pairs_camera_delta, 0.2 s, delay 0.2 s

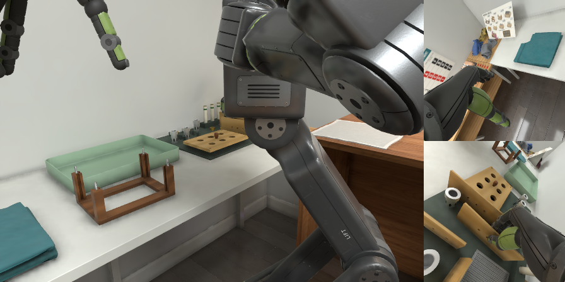R 103 -114 1485, 5 95 31, -61 27 -75, 1, tips 15 40 125, 21 58 125, 4 55 125, -13 52 122, -28 53 109. L -157 -83 323, 4 95 31, 99 -7 10, 96, tips 15 12 123, 21 -106 124, 4 -106 125, -13 -107 122, -28 -104 102. Base. Camera 1192, -3 -95 -31

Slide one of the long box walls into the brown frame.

R: position x=-11 y=-50 z=-30 rotation rx=-0.1 ry=-2.0 rz=-0.5 grip=-1 thumb thumb_x=-1 thumb_y=+9 thumb_z=-3 index index_x=+0 index_y=-6 index_z=-2 middle middle_x=+0 middle_y=-2 middle_z=-1 ring ring_x=+0 ring_y=-1 ring_z=+0 little little_x=+0 little_y=+1 little_z=+0 | L: position x=+0 y=+0 z=+0 | base forward=+0 left=+0 turn_left=+0.0
